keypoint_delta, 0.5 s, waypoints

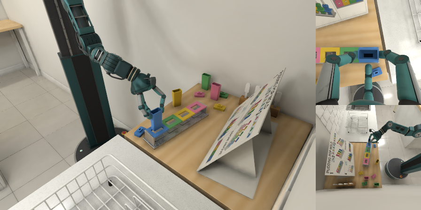R -42 509 654, 32 85 -41, -94 26 -20, 40, tips 0 -33 152, 28 16 152, -17 10 148. Base. Camera 1549, -3 59 81, 100 5 0

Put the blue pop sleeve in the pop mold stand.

R501542499485504497514496503t500509498i488493496m500499500
